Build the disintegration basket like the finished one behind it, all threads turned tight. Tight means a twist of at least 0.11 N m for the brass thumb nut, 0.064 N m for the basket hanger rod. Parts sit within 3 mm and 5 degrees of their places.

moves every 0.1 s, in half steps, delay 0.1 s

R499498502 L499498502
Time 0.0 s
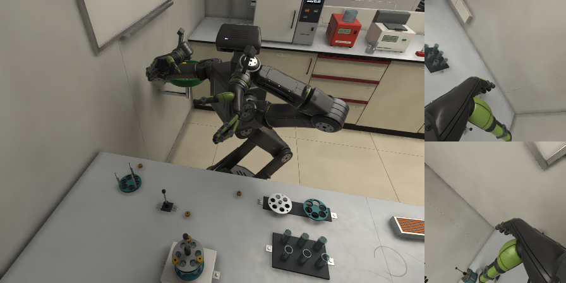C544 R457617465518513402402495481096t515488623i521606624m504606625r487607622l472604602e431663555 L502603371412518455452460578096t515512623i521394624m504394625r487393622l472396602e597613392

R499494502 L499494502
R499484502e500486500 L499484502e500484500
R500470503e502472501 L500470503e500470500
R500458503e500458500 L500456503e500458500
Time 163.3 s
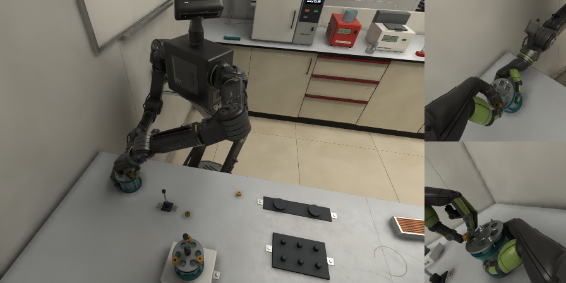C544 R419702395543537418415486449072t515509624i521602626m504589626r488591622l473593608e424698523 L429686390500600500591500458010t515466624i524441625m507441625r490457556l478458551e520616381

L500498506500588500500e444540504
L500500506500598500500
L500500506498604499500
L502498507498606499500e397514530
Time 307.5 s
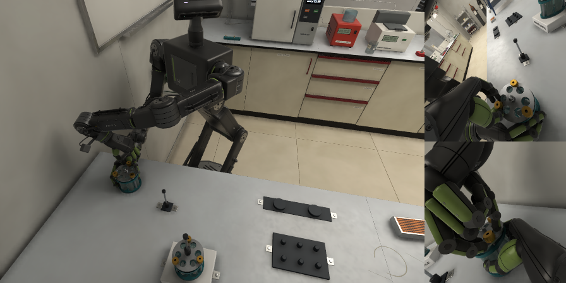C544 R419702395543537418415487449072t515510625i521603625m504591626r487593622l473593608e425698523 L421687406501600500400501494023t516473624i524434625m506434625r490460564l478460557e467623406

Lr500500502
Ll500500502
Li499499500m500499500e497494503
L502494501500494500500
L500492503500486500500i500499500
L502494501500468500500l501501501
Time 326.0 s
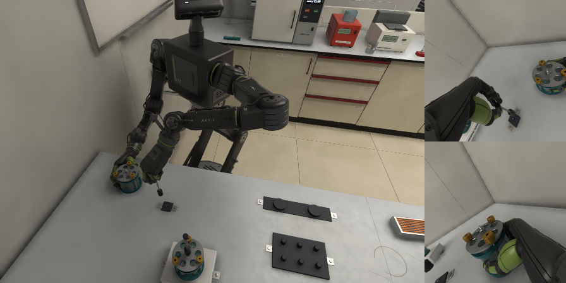C544 R419702395543537418415487449072t515510624i521603625m504590626r487592622l473593608e424697523 L455667375500600501562500579006t515465624i524446626m506443625r491459558l479460553e545604385

L455454530500434500500t501490497i499506498l500499499e393454495
L457454529500434500500r500499499l500499499e394454503
L457454531500434500500m500505498l500499499e390454513
L457454531500436500500i498505498r500499499
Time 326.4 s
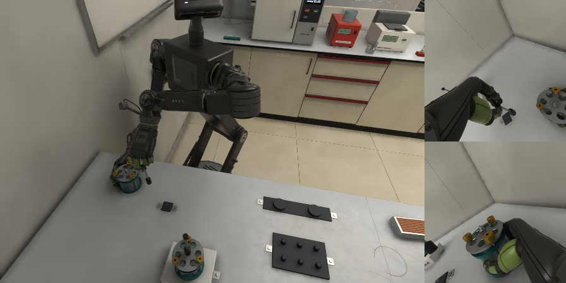C544 R419702395543537418415487449072t515510624i521603625m504590626r487592622l473593608e425697523 L445657381500600500516500599005t515465624i524446626m506443625r490458557l478459552e522593386

L457452531500434500500
L457452531500434500500
L457454531501436498500e401460549
L457456529501436498500e407444568
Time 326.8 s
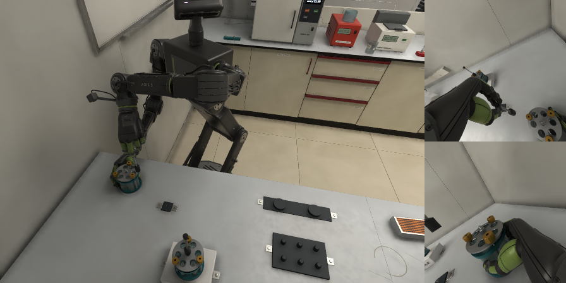C544 R419702395543537418415487449072t515510624i521603625m504590626r487592622l473593608e425697523 L435647387500600501467500594005t515465624i524446626m506443625r490458556l478458551e500586394

L457454529500436500500e412446577
L457452529499436502500e414472571
L459454528500436500500e420500558
L462472525500440500500
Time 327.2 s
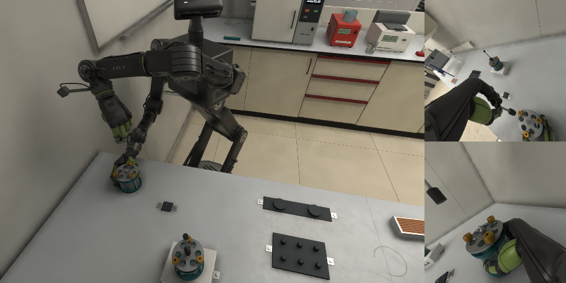C544 R419702395543537418415487449072t515510624i521603625m504590626r487592622l473593608e425697523 L426637393500600500426500568005t515465624i524446626m506443625r490458556l478458551e482579409

L469506521500452500500
Rt500526497i501488503 L480536514500466500500
L492552506500482500500
L502556501t501492498i499504498r500499500
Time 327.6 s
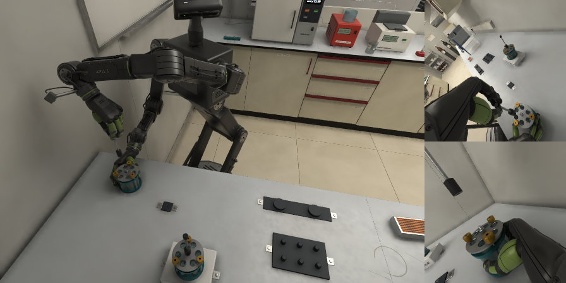C544 R419702395543537418415487449072t515510624i521603625m504590626r487592622l473593608e425697523 L420643396501600500411501545005t515465624i524446626m506443625r490458556l478458551e472587412

L503556500t501494498m500504498
L502550501
L502542501
L502528501t501493498i499503499
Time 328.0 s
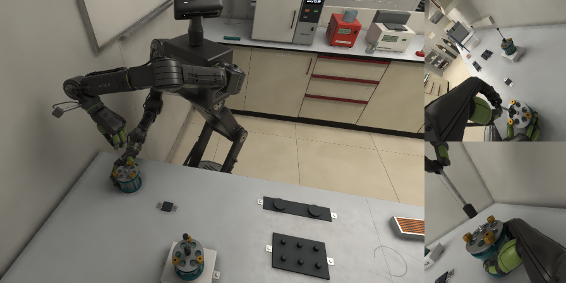C544 R419702395543537418415487449072t515510624i521603625m504590626r487592622l473593608e425697523 L420655396501600500411501545006t515466624i524446625m507443625r490457556l478458551e471592410

hold
L503500503
hold
hold
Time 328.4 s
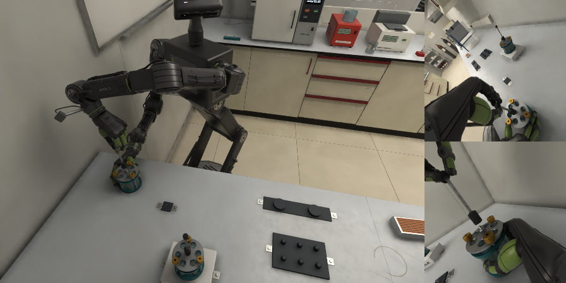C544 R419702395543537418415487449072t515510624i521603625m504590626r487592622l473593608e425697523 L420657396501600500411501546006t515466624i524446625m507443625r490457556l478458551e471593409

hold
hold
L504498498
hold
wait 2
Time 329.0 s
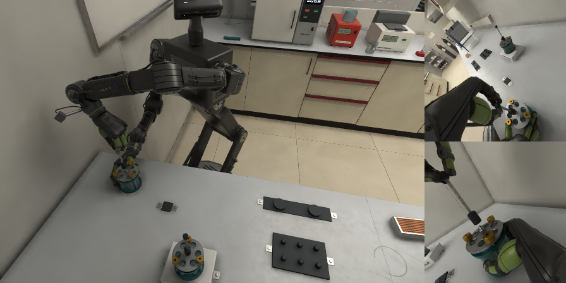C544 R419702395543537418415487449072t515510624i521603625m504590626r487592622l473593608e425697523 L421657395501600500411501546006t515466624i524446625m507443625r490457556l478458551e471593409

hold
hold
hold
Rr500496501
hold
hold
Rr501498500
hold
hold
Rr500497500
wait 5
Ri501489503
hold
hold
L504500501
L507504501
L506504502
L503502503
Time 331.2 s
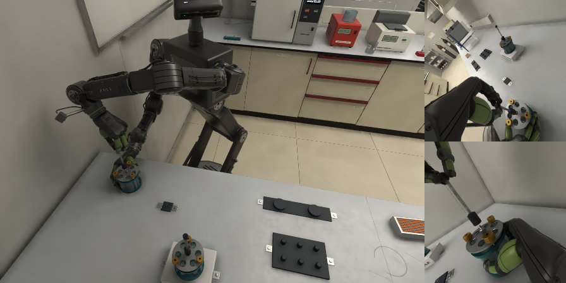C544 R419702395543537418415487449072t515510624i521603625m504590626r488593622l473593608e425697523 L421658395501600500411501546006t515466624i524446625m507443625r490457556l478458551e472593409

L502500501
hold
hold
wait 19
Ri501490503 L502502501
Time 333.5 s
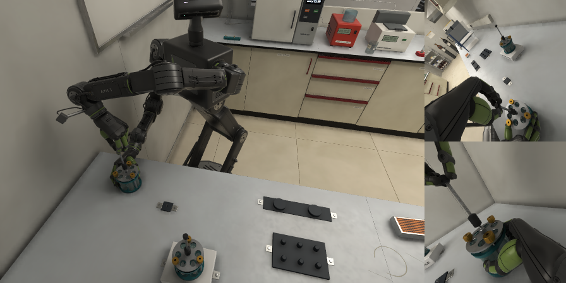C544 R419702395543537418415487449072t515510624i521603625m504590626r487593622l473593608e425697523 L421658395501600500411501546006t515466624i524446625m507443625r490457556l478458551e472593409

L502504501
L502506501
L502506501499500502500
L500504503
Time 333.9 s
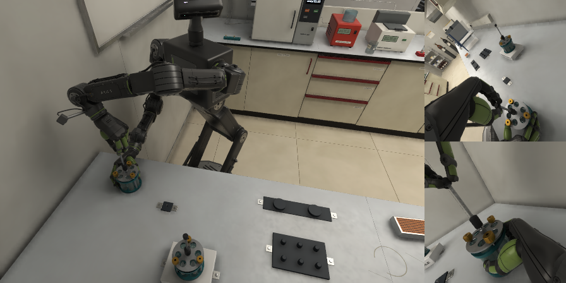C544 R419702395543537418415487449072t515510624i521603625m504590626r488593622l473593608e425697523 L421660395500600500411500546006t515466624i524446625m507443625r490457556l478458551e471594408

L502502501
L502500501502500501500
hold
hold
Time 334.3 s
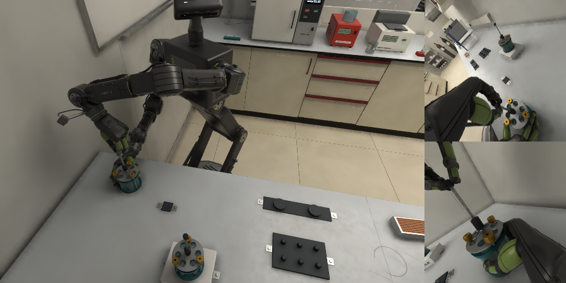C544 R419702395543537418415487449072t515510624i521603625m504590626r488593622l473593608e425697523 L421660395500600500411499546006t515466624i524446625m507443625r490457556l478458551e472594408

hold
L502498501499514502500
Rm499492499 L502498501499532502500
L502498501500550500500
L500496500498566499500e526472491
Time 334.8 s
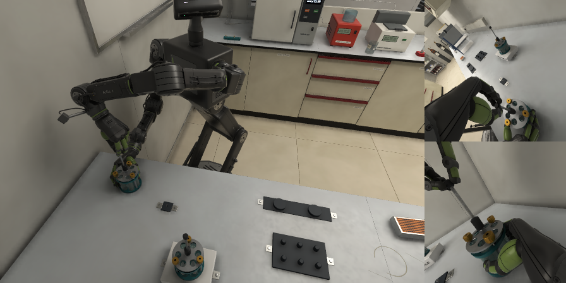C544 R419702395543537418415487449072t515510624i521603625m504590626r487593622l473593608e425697523 L421660395499600500420499560006t515466624i524446625m507444625r490457556l478458551e474592407

L500496500497586500500
L499498502499602502500
L499498502500606500500t500491497e569494454
L499496502500606500500t500490497
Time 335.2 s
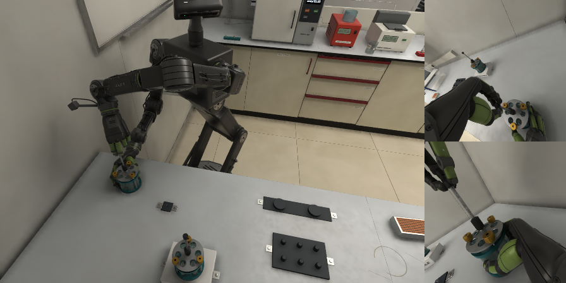C544 R419702395543537418415487449072t515510624i521603625m504590626r487593622l473593608e424697523 L420660395500600500476500597006t515466624i524446625m507444625r490457556l478458551e486587400

L499496502499606502500t500489497i499504499
L499498502497608500500m499504499e588508457
L500498503497608500500
L500498503500606500500t501489496
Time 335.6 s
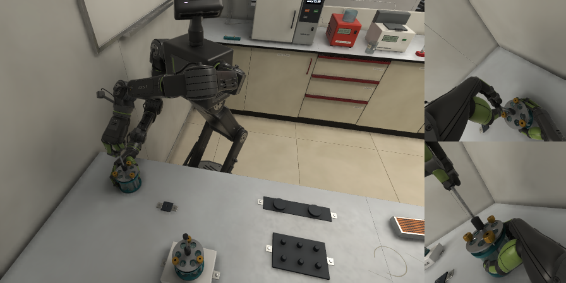C544 R419702395543537418415487449072t515510624i521603625m504590626r487593622l473593608e424697523 L420660396500600500554500584005t515465624i524446626m506444625r490457556l478458551e505589390

L500498503500594500500e569528472
Ri501490503 L500498503499582502500
L499496504499578502500
L497496503500574500500
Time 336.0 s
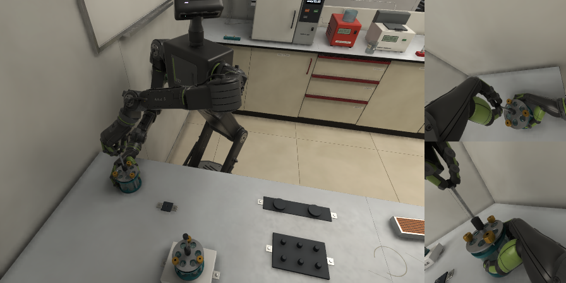C544 R419702395543537418415487449072t515510624i521603625m504590626r487593622l473593608e424698523 L421660396500600500595500531005t516465624i524446626m505444625r490457556l478458551e517595385

Rr501496501 L497498503500570500500
L500498503500570500500e503570481
Ri502489503 L502498504500574500500t499489496
Rr500497500 L502498504500580500500
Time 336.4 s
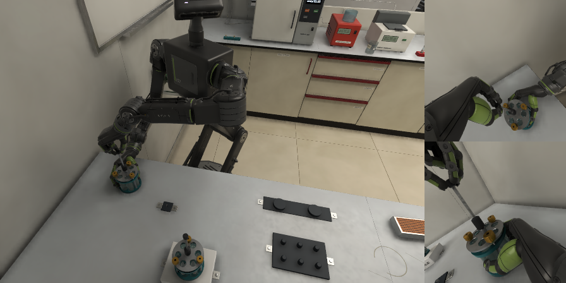C544 R419702395543537418415487449071t515511624i520604625m504591626r488593622l473593608e424698523 L420660396500600500598500478005t516465624i524446626m505444625r490457556l478458551e518608382

Rt499524497 L500498506498588499500
L502498507498598499500
L502498507498606499500e412522519
L502500507498608499500
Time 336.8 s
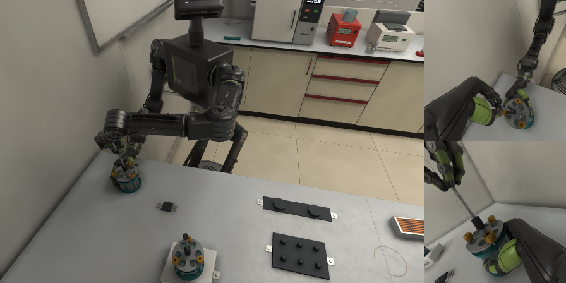C544 R419702395543537418415487449071t515511624i521604625m504591626r487593622l473593608e425698523 L421660396499600500562500421005t516465624i524446626m505444625r490457556l478458551e505616383

L502498507498610499500t498489497i499505498
L503500505498612499500e388498553
L503500505500602497500
Rr501496500 L502498507498578496500
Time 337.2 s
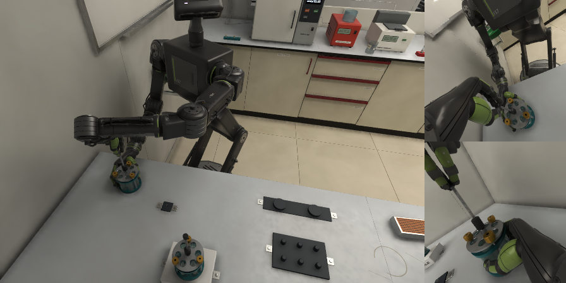C544 R419702395543537418415487449071t515511624i521603625m504591626r487594622l473593608e425697523 L421660396498600501485500401005t515465624i524446625m505444625r490457556l478458551e483616393

L505500507497560497500e445478542
L505500507497554497500e451454545
Rr500496501 L502500504497552497500e448448553
L502500504496554499500e451452553
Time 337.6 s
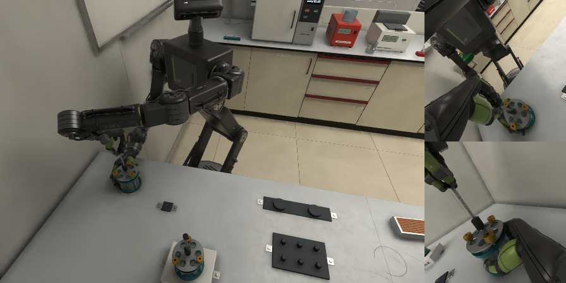C544 R419702395543537418415487449071t515511624i521603625m504591626r488594622l473593608e425697523 L421660396499600501443500418005t515465624i524446625m505444625r490457556l478458551e472608402

L503498503496556499500e457460553
Rr500497500 L504498501497552497500e464474548
L503498503497542497500
L503498503498528499500t497490496
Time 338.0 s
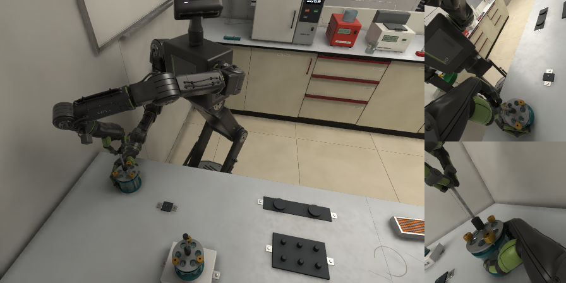C544 R419702395543537418415487449071t515511624i521603625m504591626r488594622l473593608e425698523 L421660396499600500417499445005t515465624i524446625m505444625r490457556l478458551e466601411

Rm500491499 L506498502498514499500
hold
L503498503
Lt498491498i499503499
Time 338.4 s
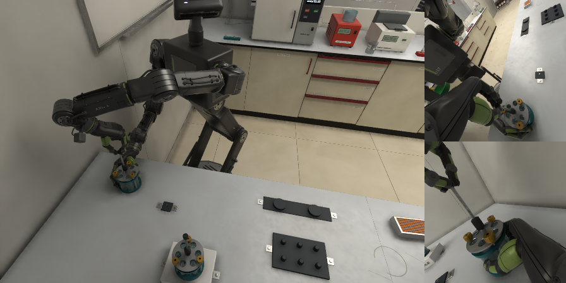C544 R419702395543537418415487449071t515511624i521603625m504591626r487594622l473593608e425698523 L421660396499600500412499453005t514465624i524446625m505444625r490457556l478458551e466601411

hold
hold
Lt499490497
L500498503500494500500t499495498i500502499m500502499e492502509
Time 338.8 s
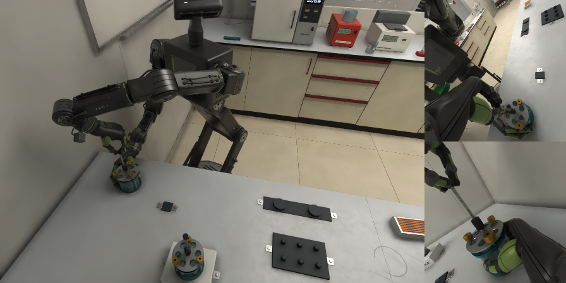C544 R419702395543537418415487449071t515511624i521603625m504591626r487594622l473593608e425698523 L421660396499600500412499453005t514465624i524446625m506444625r490457556l478458551e466601411

L499498504500484500500t500501500i500499500m500499500e491504508
L499500504500470500500t500503500i500498500m500498500
L502500501500452500500t500505500i500496500m500496500e515520473
L503500500502424501500t500508500i500489500m500492500r500501502l500501501e537522448
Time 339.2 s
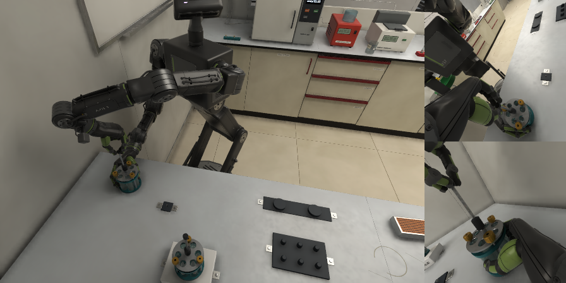C544 R419702395543537418415487449071t515511624i521603625m504591626r487594622l473593608e425697523 L421660396500600500425499434011t514468624i524443626m506442625r490457556l478458551e467602410

Rr500496500 L504498501502402501500t501506500i500489499r500503504l501503503e567518426
Rt500525497i501490503 L504498501503394500500t501501500i499492500r500502506l501502505e588518420
L503496500502392501500i500498500m501499500r500501503l500501503e604520420
L502496501502392501500i500501500r500500502l500500502e610524428
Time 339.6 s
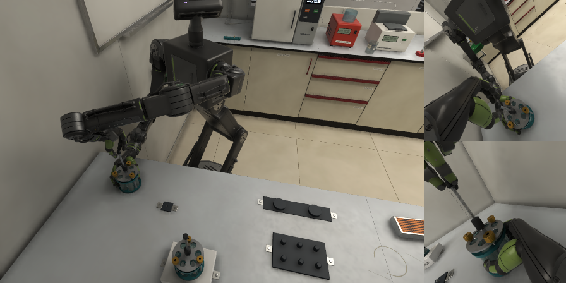C544 R419702395543537418415487449072t515511624i521604625m504591626r487593622l473593608e424698523 L421661396500600500492500400023t515472624i524433625m506435625r490459561l479461556e485606393

L502494501502394501500r500500502l500500502
Ri501489503 L500496500500394503500i500501500
L499496502499394502500r500500502
L500496503502398501500r500500502l501500502e577454493
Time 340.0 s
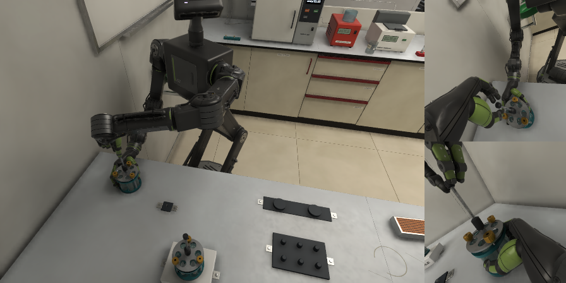C544 R419702395543537418415487449072t515511624i521604625m504591626r487593622l473593608e424698523 L420661396500600500566499425022t515471624i524434625m507435625r490459563l478461557e507604384

L500496503500404503500r500500502
L500496503500412503500r500500502
L499498504502424501500l500500501e505414534
L499498504500428500500
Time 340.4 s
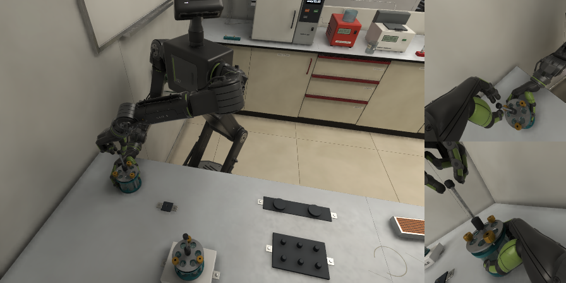C544 R419702395543537418415487449072t515511624i521604625m504591626r487593622l473593608e424698523 L420661396500600500598500482022t515471624i524435625m507435625r490460566l479461559e515588388

L499496504500436500500
L500496503502448501500
L502498501502456501500e468452546
L502498501500458500500e481478525
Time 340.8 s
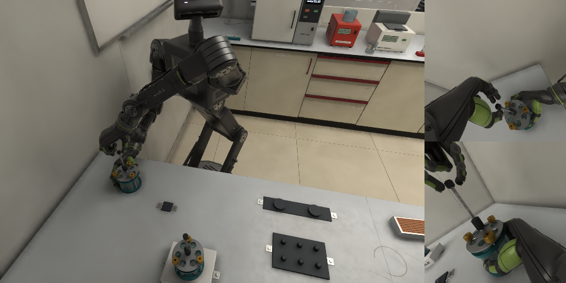C544 R419702395543537418415487449072t515511624i521604625m504591626r487593622l473593608e425697523 L421660396500600500597500523022t515471624i524435625m507435625r490460566l479461560e508570402

L502498501500456500500e483488517
L500498503500446500500e481498510
L499498504502432501500e480512496
L500498503502422501500e472526486
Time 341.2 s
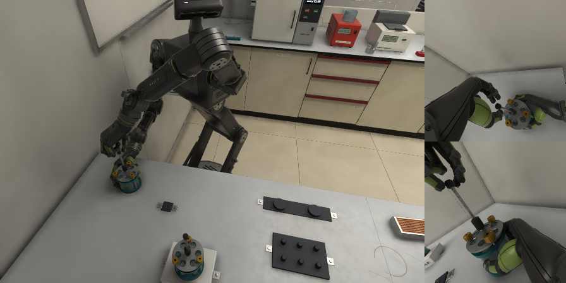C544 R419702395543537418415487449072t515511624i521604625m504591626r487593622l473593608e424698523 L421661396500600500580500560022t515471624i524435625m507435625r490460566l479461560e504570404

L500498500502410501500e459540483
L502498501502400501500e443556480
L503500503501394498500e429554494
L503500503501394498500e426558500
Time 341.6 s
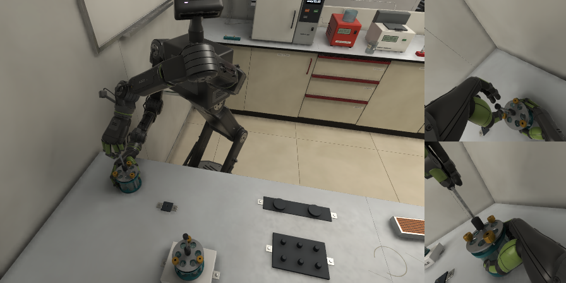C544 R419702395543537418415487449072t515511624i521604625m504591626r487593622l473593608e424697523 L421660395499600500520500598022t515471624i524435625m507435625r490460566l479461560e493579401

L502500504501408498500e438558502
L503500503501428498500
L505498504501450498500
L503498503500468500500
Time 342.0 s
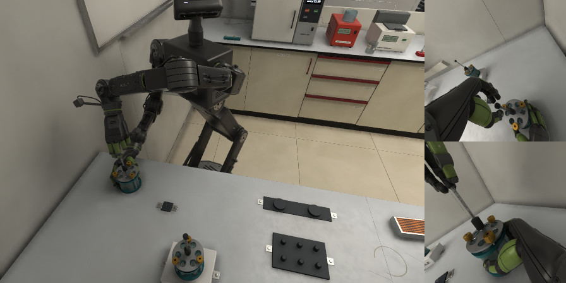C544 R419702395543537418415487449072t515511624i521604625m504591626r487593622l473593608e425698523 L421660395500600500464500593022t515471624i524435625m507435625r490460566l479461560e482588402

L503500503500484500500
hold
hold
Rr501496501
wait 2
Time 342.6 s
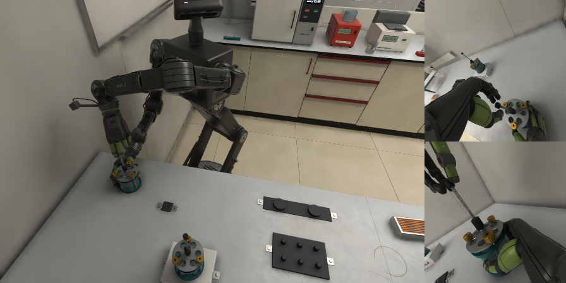C544 R419702395543537418415487449072t515511624i521604625m504591626r488593622l473593608e425698523 L421660396500600500458500591022t515471624i524435625m507435625r490460566l479461560e481588403

Rr500497500 L500496503500502500500t500496500i500505500m500505500
hold
L500496503500502500500t500496500i500505500m500505500
L502498501500502500500t500496500i500505500m500505500
L502498501500504500500i500505500m500504500
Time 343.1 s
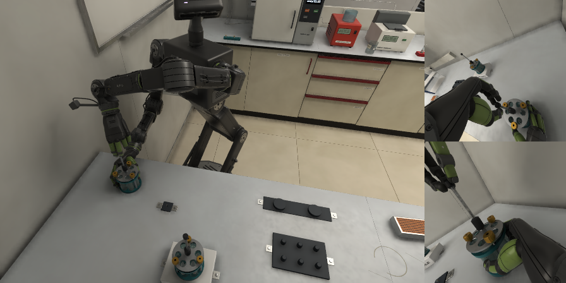C544 R419702395543537418415487449072t515511624i521604625m504591626r488593622l473593608e425698523 L421660396500600500459500591011t515467624i524440625m507441626r490460566l479461560e481588403

L502498501500508500500t500496500
L502498501500520500500t500499500i500501500
L502498501500534500500t500495498i499502499m500503498r500500499l500500499
L502498501500552500500t501491497i499504498m499505497r500500497l501500497
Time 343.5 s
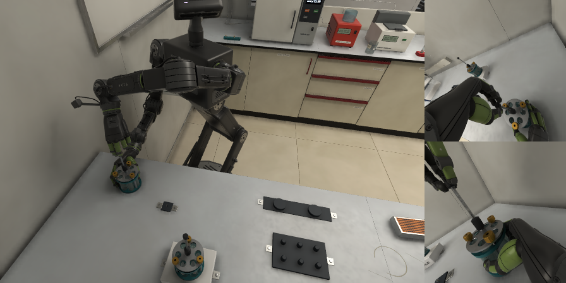C544 R419702395543537418415487449072t515511624i521604625m504591626r488593622l473593608e425698523 L421660396500600500474500596008t516466624i524443626m507443626r490460566l479461559e484587401

L500498503500568500500t500489496i499505498m499506497e548490475
L502496501499584502500t500490497r500500497
L502496501499594502500r500500497l501500497e578500462
L500496500500598500500
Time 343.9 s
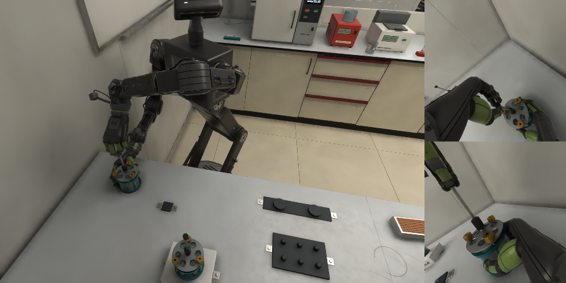C544 R419702395543537418415487449072t515511624i521604625m504591626r488593622l473593608e424698523 L421660396500600500533500594005t516464624i524444625m506444625r490460562l479461556e497586395

L500496500500600500500r500500497e584520461
L500496503499596502500t499490497r500500497l500500498
L500496503499592502500
L499496502500584500500e547528480
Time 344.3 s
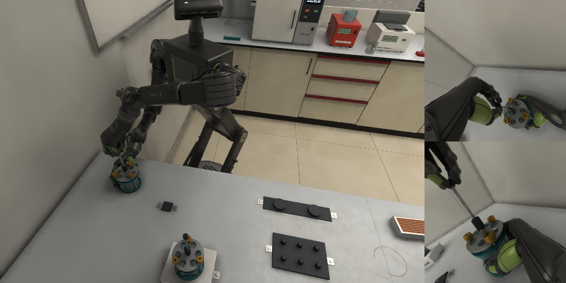C544 R419702395543537418415487449072t515511624i521604625m504591626r487593622l473593608e424698523 L421661396501600500588499548005t516465624i524444625m506444625r491460559l479461553e513592387

L499496502502576501500r499499498l500499499
L499496502500572503500
L497496503499572502500e510566479
L499498504500574500500t498490497m500504499r500499499l500499499
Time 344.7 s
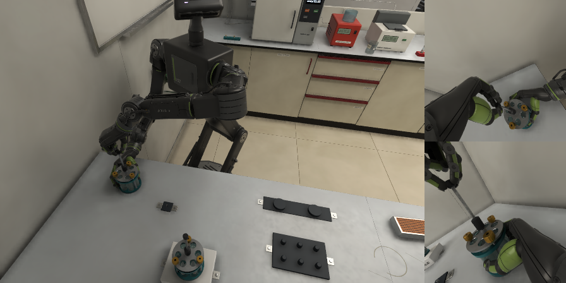C544 R419702395543537418415487449072t516511624i521604625m504591626r487593622l473593608e424697523 L421660396500600500600500494005t516465624i524444625m506444625r490459557l479460552e519601383

L500498503500578500500
L499498504500584500500
L499498507500590500500r500499499l500499499
L499498507501596498500
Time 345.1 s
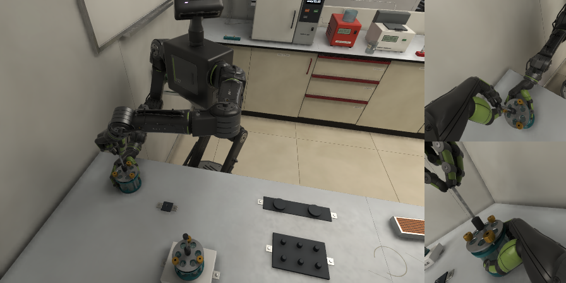C544 R419702395543537418415487449072t516511624i521604625m504591626r487593622l473593608e424697523 L421660395499600500577500437005t516465624i524444625m506444625r490458556l478459551e512613382

L499500507500600497500
L499500507498604499500e395510533
Rt499525497 L501500508500604500500
L502500507500602497500
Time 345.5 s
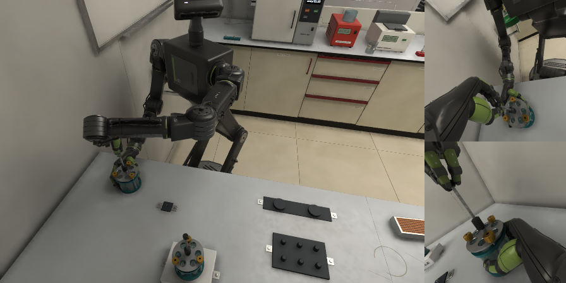C544 R419702395543537418415487449072t515511624i521604625m504591626r487593622l473593608e424698523 L421660395498600500513500401005t516464624i524444625m506444625r490458556l478458551e492617388

L502500507500598497500
L501498508500580497500t497491497r499499500e418486558
L502500510498560496500e441468550
L503500508497550497500e451456545
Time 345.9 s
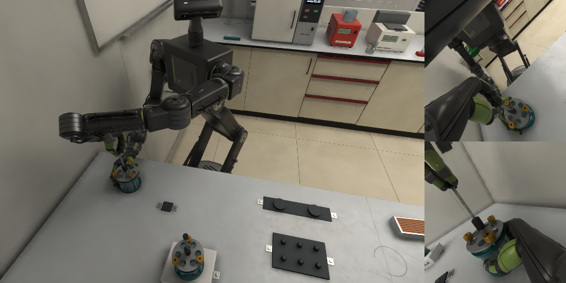C544 R419702395543537418415487449072t515511624i521604625m504591626r487593622l473593608e424698523 L421660396499600501455500411005t516464624i524444625m506444625r490457556l478458551e476613399

L502500507498548499500e454454550
L500500506498548499500e453458557
L500498506498550499500e455468559
L500498506498550499500e461478554
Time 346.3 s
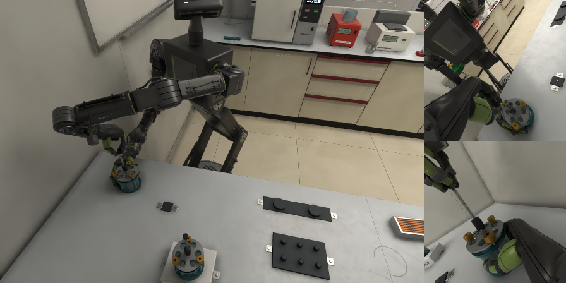C544 R419702395543537418415487449072t515511624i521604625m504591626r487593622l473593608e425697523 L421661395499600501426500432005t516464624i524444625m506444625r489457556l478458551e467603409

L503498505498544499500
L503498505498536499500t496491497
L503498505500522497500
hold
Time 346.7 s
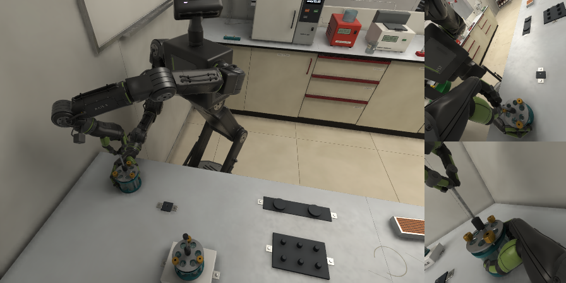C544 R419702395543537418415487449072t515511624i521604625m504591626r487593622l473593608e425698523 L421660396500600501411500454005t515464624i524444625m506444625r489457556l478458551e464601414

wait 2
L503498503
hold
Lt498492497i499503499
L502498504499496502500t499496499i499501500m500502499e493498505
L500498503499490502500t500501500i500499500m500499500e495500506
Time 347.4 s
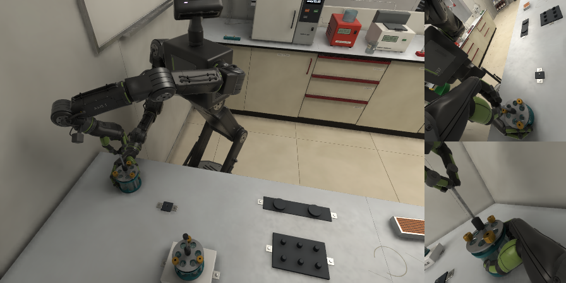C544 R419702395543537418415487449072t515511624i521604625m504591626r487593622l473593608e425698523 L421660396500600501411501454005t514464624i524444625m506444625r489457556l478458551e464601414

L500498503500476500500t500503500i500497500m500497500
Ri501488503 L503500503500458500500t500505500i500496500m500496500
L504500501500432500500t500507500i500493500m500492500r500501502l500501501e530514460
L504498501502408501500t501504500i500492500r500500504l501502505e555508434
